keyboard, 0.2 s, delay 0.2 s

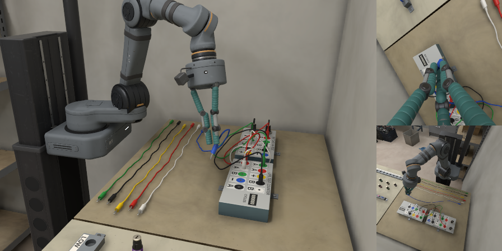R 68 343 786, 13 94 -32, -99 14 2, 8. Base. Camera 1340, 0 36 93, 100 -1 0

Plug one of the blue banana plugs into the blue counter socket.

> d24 f3 w11 i4 e7 l8 x8
